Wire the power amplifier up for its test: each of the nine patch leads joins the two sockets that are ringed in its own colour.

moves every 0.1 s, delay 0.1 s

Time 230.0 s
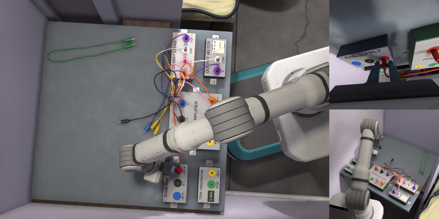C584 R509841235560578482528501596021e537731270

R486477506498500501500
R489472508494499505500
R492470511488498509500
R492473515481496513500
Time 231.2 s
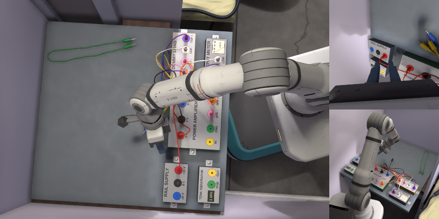C584 R497819254517579440484562577021e552708294

R493499522497491528500
R493501523500491528500
R493503523503490528500
R493505523507490528500
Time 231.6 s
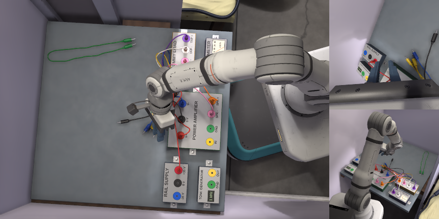C584 R494819264492578438451551570021e558703299

R493507523510489526500
R494511523513488524500
R494516523514488521500
R494521521514489516500
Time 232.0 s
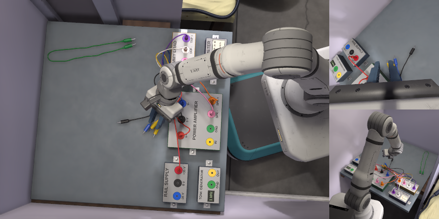C584 R491823274472580446426517565021e562701302

R495524517511491510500
R497523510506495504500
R499518505503498500500
R500509502
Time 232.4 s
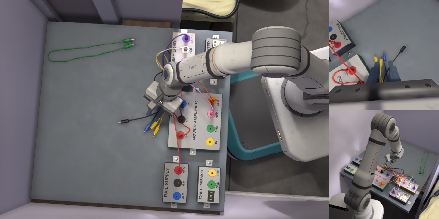C584 R489833280468582454418500558021e557704304

hold
hold
R494502491500500499489
R488505481501500499500
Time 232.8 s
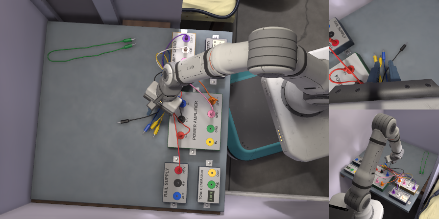C584 R489834280468583454418500557021e555705304

R485509475502501499500
R484512475503501498500
R486518478504501497500
R488524482504501497500
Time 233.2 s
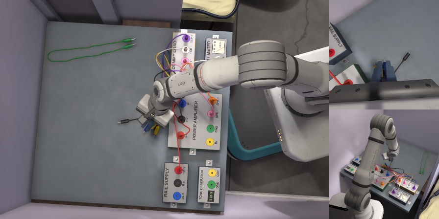C584 R482838270470585457419501558009e551709298

R493528488503501498500
R496528495502500499500
R499523498
R500516500
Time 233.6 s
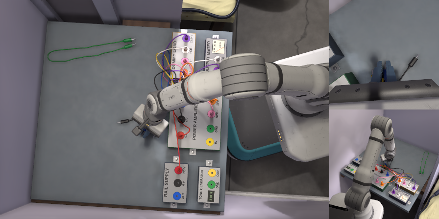C584 R480850265473588461419500559009e543717293

R500509500
R500505501
hold
hold
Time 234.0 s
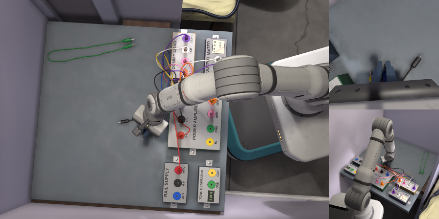C584 R479854265472588461419500559009e539720292

hold
R500500500500500500491
hold
hold
hold
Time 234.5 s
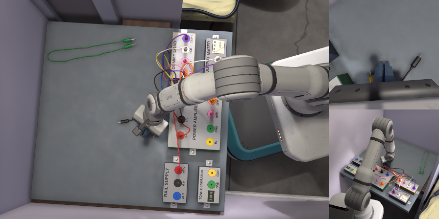C584 R479854265472588461419500559003e539720292

R499499501
R495499504
R492499506
R492500506
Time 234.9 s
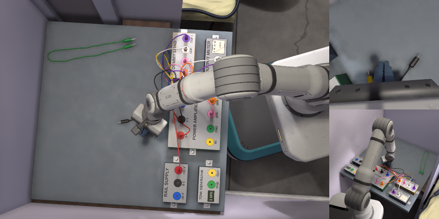C584 R478854267472588461419500559002e539721293

R494500505501500500519
R497500503
R499500501
hold
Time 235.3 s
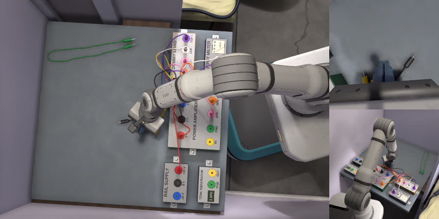C584 R476854268472588462419500558007e538721294

hold
hold
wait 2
R504498503494501504500
R507497507489501508500
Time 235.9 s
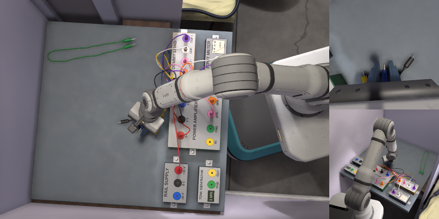C584 R476854268472588462419500559021e538722294

R508497511487501510500
R507499510487502510500
R505501508487502510500
R504502506487501510500
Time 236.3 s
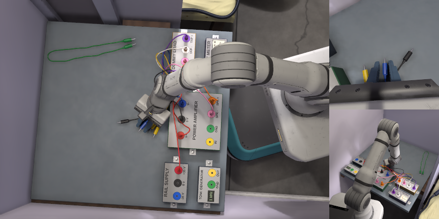C584 R479853271461576448420500560021e537723301

R502502503492500506500
hold
R500499500
R501500500500500500479
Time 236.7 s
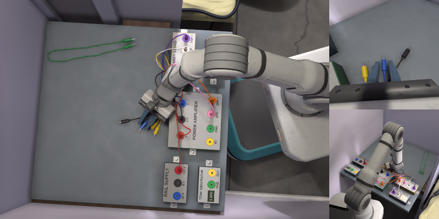C584 R480854273454565440421500561021e534726306

hold
R500500500
hold
hold
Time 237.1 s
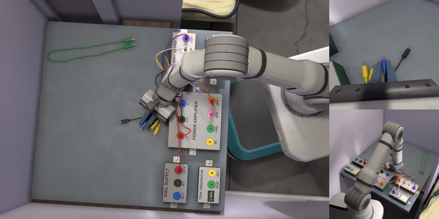C584 R480854273454565440421500561011e534726306

hold
R501489499500500502500
R502477497500500503500
R505464492498500502500
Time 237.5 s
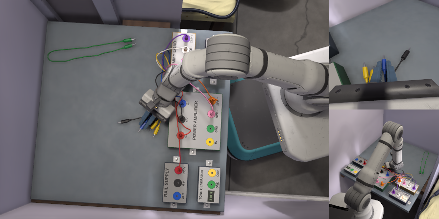C584 R480851273453565440421499561011e535725306

R507457486496500500500
R510454477492501496500
R513455470487503491500
R516459464484504484500
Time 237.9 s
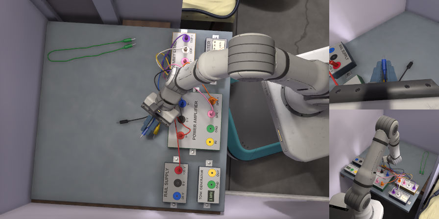C584 R484833266454561436422507562011e546713303

R517465462483504479500
R517472462484504475500
R516478465486504473500
R515483467489505472500
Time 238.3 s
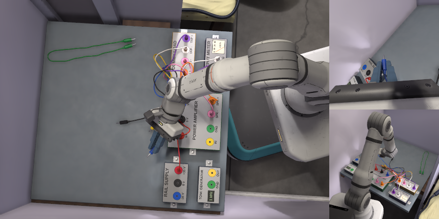C584 R491819250468558425435544561011e556705297

R514486469491505471500
R513490471494505471500
R513492472496505470500
R512494473498506470500
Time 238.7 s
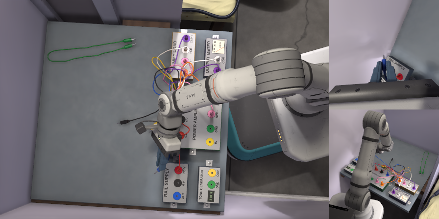C584 R497814237487559420465573559011e558704292

R512496475501506470500
R511498477504507471500
R511500478506507471500
R510501480508508472500
